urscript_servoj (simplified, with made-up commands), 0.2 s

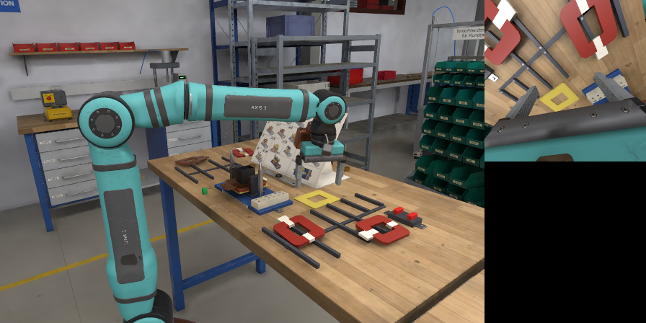R joints 38 -7 102 5 85 -86, 489 -305 123, 4 8 -100, -74 67 2, 110. Base. Camera -354 -732 495, 72 62 -31, 64 -77 -3
servoj([0.6558, -0.1159, 1.7837, 0.0883, 1.4861, -1.4975])
rq_move(0)
set_base([0.000, 0.000, 0.0000])

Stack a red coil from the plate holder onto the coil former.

servoj([0.7597, -0.0199, 1.7095, 0.0843, 1.5075, -1.1260])
set_base([0.000, 0.000, -0.0001])
